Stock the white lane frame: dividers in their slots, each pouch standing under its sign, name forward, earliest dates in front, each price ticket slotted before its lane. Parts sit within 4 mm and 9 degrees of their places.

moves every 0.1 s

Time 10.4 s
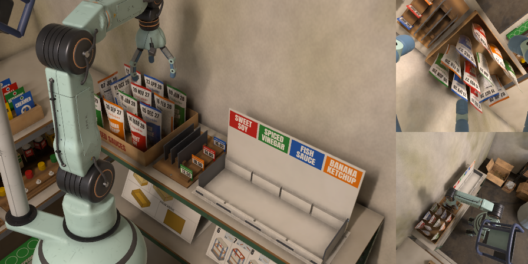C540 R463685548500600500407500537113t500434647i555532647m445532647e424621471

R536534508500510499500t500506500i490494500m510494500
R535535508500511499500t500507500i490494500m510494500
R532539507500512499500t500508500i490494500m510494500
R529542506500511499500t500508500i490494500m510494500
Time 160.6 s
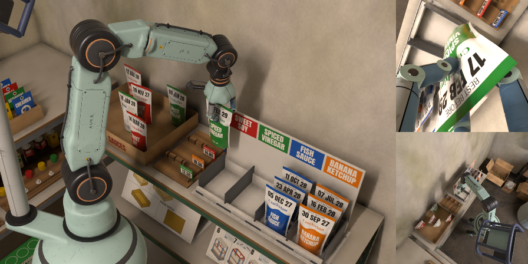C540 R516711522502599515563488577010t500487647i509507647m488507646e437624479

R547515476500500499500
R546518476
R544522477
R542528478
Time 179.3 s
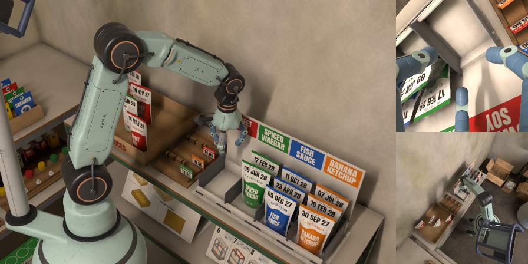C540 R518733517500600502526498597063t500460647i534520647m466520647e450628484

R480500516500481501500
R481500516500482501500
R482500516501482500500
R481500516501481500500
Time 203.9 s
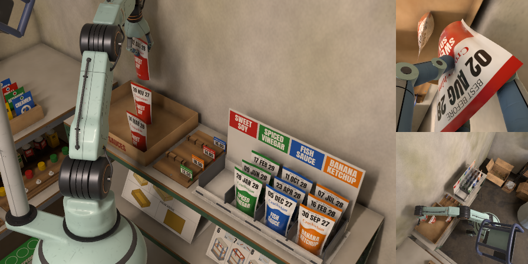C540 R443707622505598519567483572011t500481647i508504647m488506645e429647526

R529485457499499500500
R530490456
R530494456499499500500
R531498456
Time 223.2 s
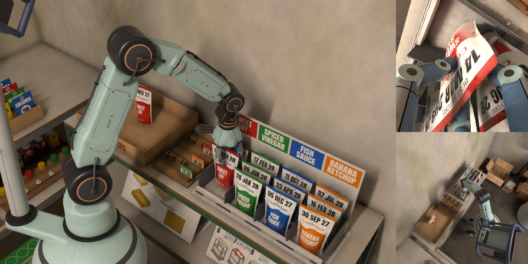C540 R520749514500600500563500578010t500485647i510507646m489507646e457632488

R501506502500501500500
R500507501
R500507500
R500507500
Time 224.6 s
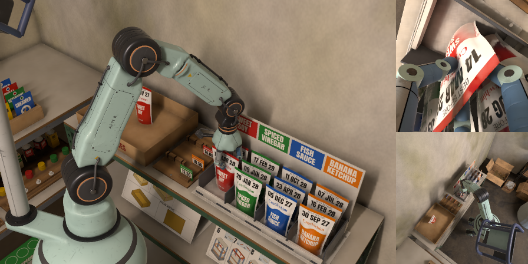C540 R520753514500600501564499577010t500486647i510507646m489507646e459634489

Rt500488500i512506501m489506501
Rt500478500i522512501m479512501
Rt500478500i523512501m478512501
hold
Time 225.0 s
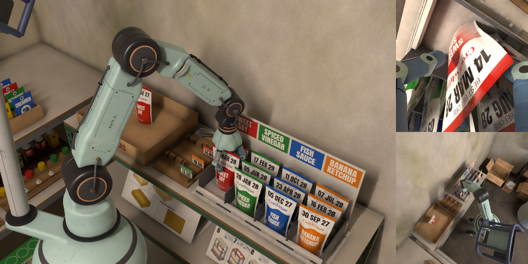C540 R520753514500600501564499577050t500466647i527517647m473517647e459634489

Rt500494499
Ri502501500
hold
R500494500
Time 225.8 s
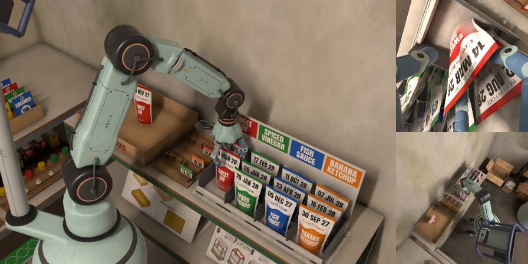C540 R519743515500600501564499577064t500460646i534520647m465520647e454631487

R483470520
R475478530
R469486537500499500500
R466492540
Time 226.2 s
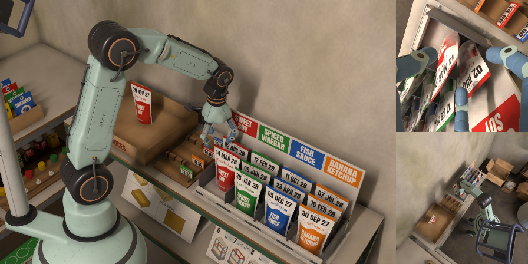C540 R510733527501600500563499578064t500460646i534520647m465520647e446628487

R465496541501498501500
R466498540501498501500
R465499541501498501500
R465499541501498500500
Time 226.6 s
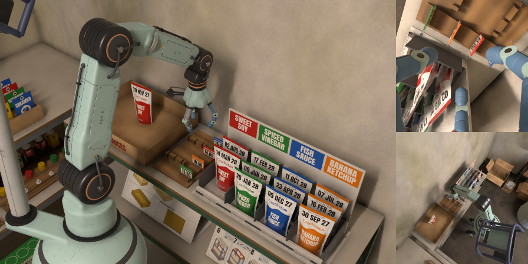C540 R494732545501600501561499579064t500460646i534520647m465520647e441628490

R466499541501498500500
R466498541501498501500
R466498541501498501500
R466499540501498500500
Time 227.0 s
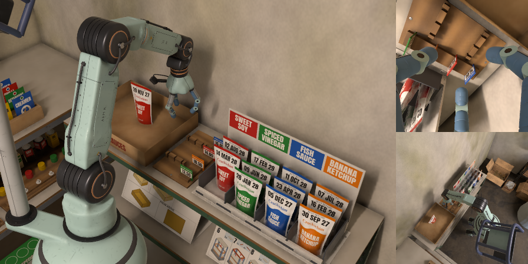C540 R479731563501600501559499581064t500460646i534520647m465520647e439629496

R465499540501498500500
R465498541501498501500
R466499541501498501500
R467499540501498500500
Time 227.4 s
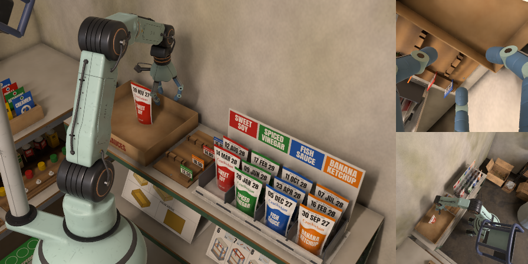C540 R464730581501600502556498583064t500460646i534520647m465520647e436633506

R466499540501498500500
R465498541
R466499540501499501500
R469502537
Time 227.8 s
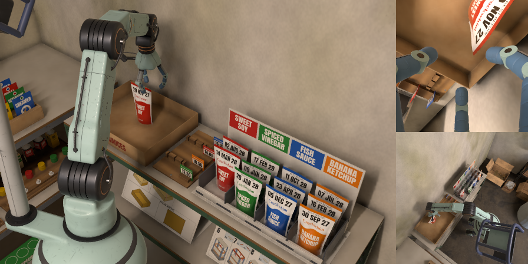C540 R449730599501600502555498584064t500460646i534520647m465520647e433640517

R473506532501499500500
R482510521
R491512510
R497508504
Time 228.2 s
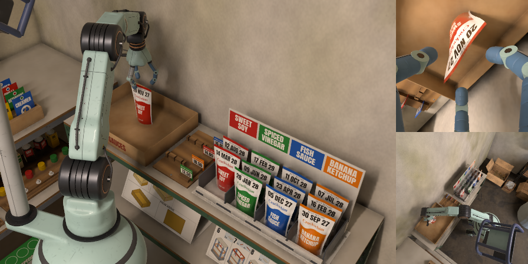C540 R441733609501600503554497584064t500460646i534520647m465520647e430646525

R499503501
hold
hold
R500505500t500503501i496498500m504498500
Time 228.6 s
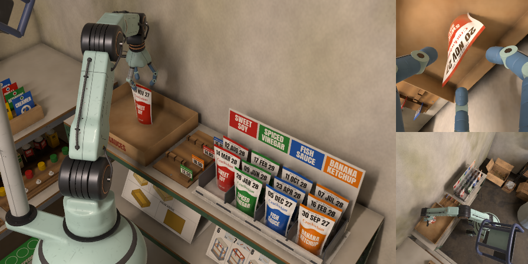C540 R441734609501600503554497584064t500460646i534520647m465520647e430647525

R500512501500501500500t500504501i495497500m505498500
R500520501t500505500m505498499
R500527500500501500500t500506500i495497500m505497500
R500531500t500506500i495497500m505497500
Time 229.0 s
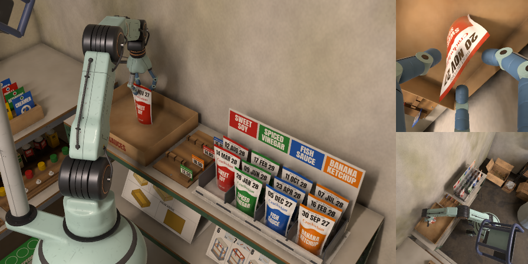C540 R441742610501600503555497583053t500465647i529517647m470517647e431649527

R500529500t500505500i495497500
R500523500t500506500i495497500m505497500
R501514500t500506500i495497500m505497500
R500507499t500506500i495497500m505497500
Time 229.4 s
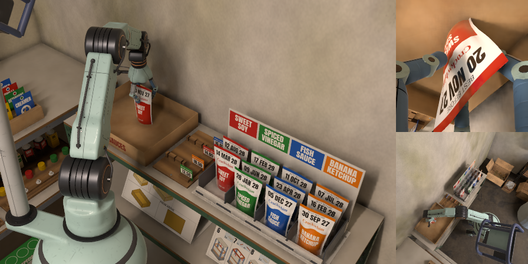C540 R441752610501600503555497583039t500473647i523514647m476514647e431652530

R500502500t500506500i495497500m505497500
R500500500t500506500i495497500m505497500
Rt500506500i495497500m505497500
Rt500506499i494497499m505497499
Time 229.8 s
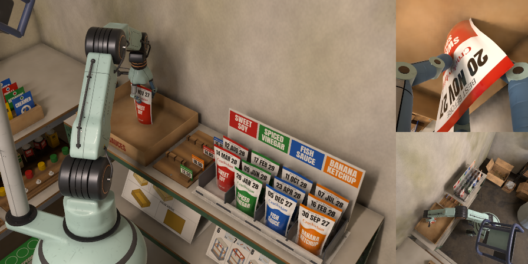C540 R441753610501600503555497583028t500479647i519511648m480511647e431652531

Rt500507499i494496499m506497499
Rt500507499i494496499m506497499
Rt500507499i494496499m506497499
Rt500507499i493496499m506496499
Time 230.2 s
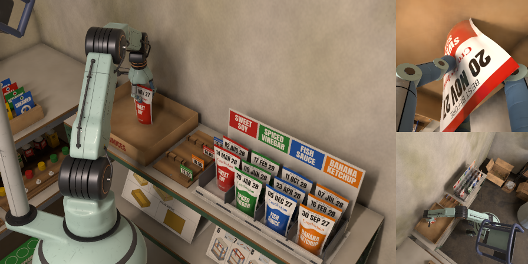C540 R441753610501600503555497583021t500483648i516510648m483510648e431652531

Rt500502499i497498499m507496499
Rt500505498i494496497m505497498
Rt500509496i489493494m510494495
Rt500510496i488493494m510494494
hold
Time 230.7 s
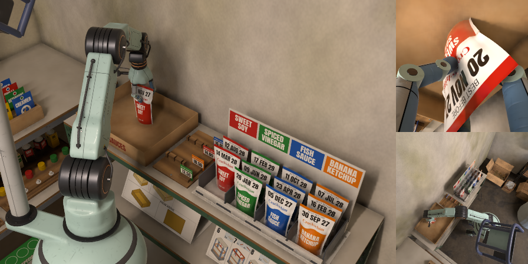C540 R441753610501600503555497583013t500486647i512507647m486508647e431652531

Rm508495496
hold
R500499500
R500494500
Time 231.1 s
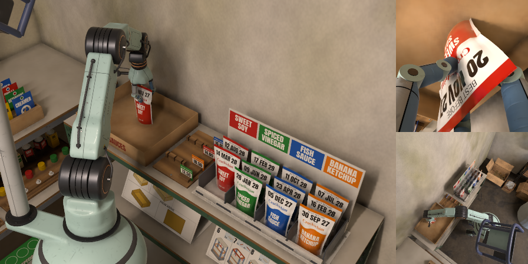C540 R441753610501600503555497583010t500486647i510507646m489507646e431652531

R501486500
R504476494
R507468486
R513467475
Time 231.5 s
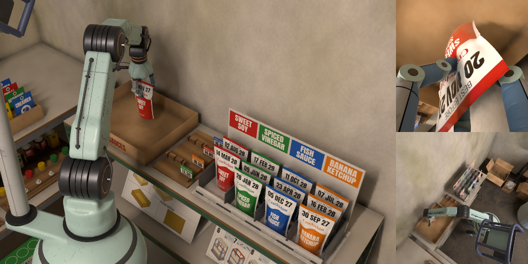C540 R442744607501600503555497583010t500486647i510507646m489507646e431647526

R518472465
R522479458
R524485456499501501500
R525489454
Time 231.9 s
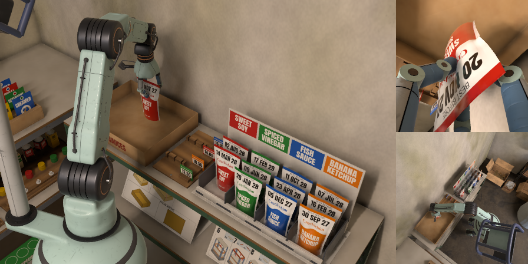C540 R451734590500600504556497583010t500487647i510507646m489507646e433636511

R524492454498502500500
R525492453
R525493453498501500500
R525493453498501500500
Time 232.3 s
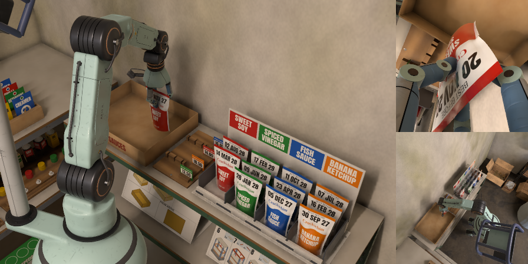C540 R462731569500600502557498582010t500487647i510507646m489507646e434628496

R525493454498502500500
R525493455
R526493455498502500500
R528492456
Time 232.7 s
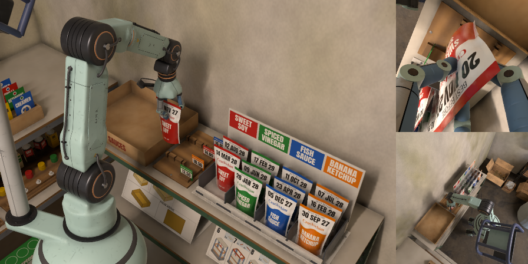C540 R473729549499600501559500580010t500487647i510507646m489507646e432624485

R529492456498501500500
R530493457498501500500
R531493458498502500500
R534492460
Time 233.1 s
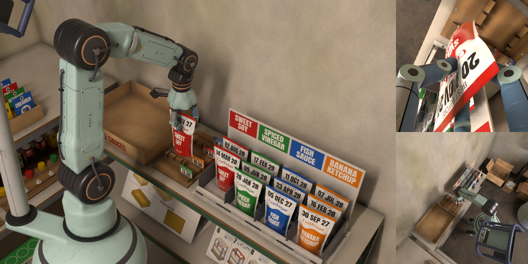C540 R485726529499600499561501579010t500487647i510507646m489507646e430622478

R537493461499501500500
R539495464499501500500
R541498468498501500500
R538508472
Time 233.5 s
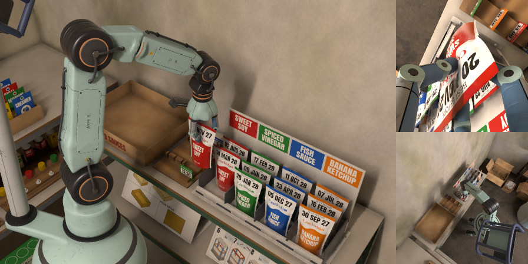C540 R501724513498600499562503578010t500487647i510507646m489507646e434623478

R533520477
R523530484
R514536491
R506532496
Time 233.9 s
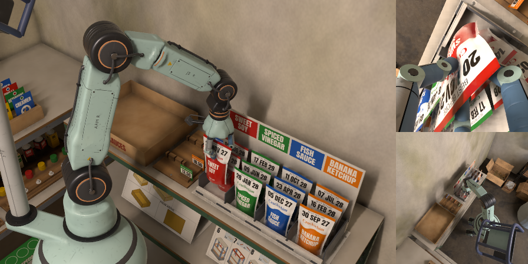C540 R512736506498600498562503578010t500487647i510507646m489507646e445626481

R502523498
R500512499
R500503500
hold
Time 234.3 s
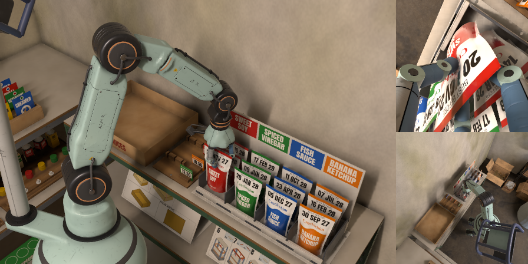C540 R512742505498600497562503578010t500487647i510507646m489507646e449628483

hold
hold
hold
hold
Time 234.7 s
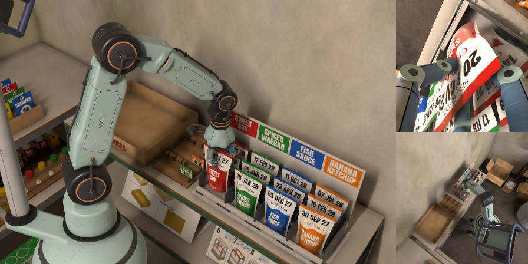C540 R513742505498600497562503578010t500487647i510507646m489507646e449628483

hold
hold
hold
hold
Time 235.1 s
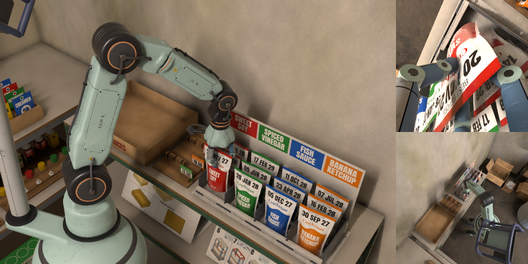C540 R513742505498600497562503578010t500487647i510507646m489507646e449628483

hold
R501503501500501500500
R501507502
R501510502
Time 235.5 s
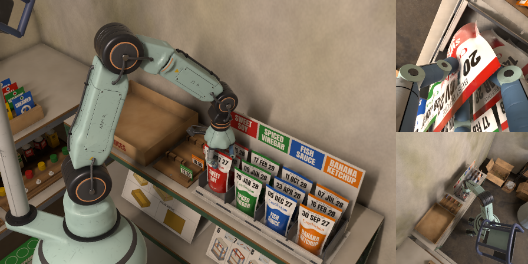C540 R513744506498600497563503578010t500487647i510507646m489507646e450628483

R500512501
R500513499
R499512498
R499511499
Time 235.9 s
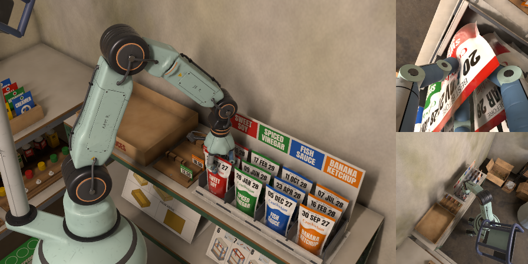C540 R513750505498600497563503578010t500487647i510507646m489507646e453630485

R499509500
R500507500
R500505500
hold
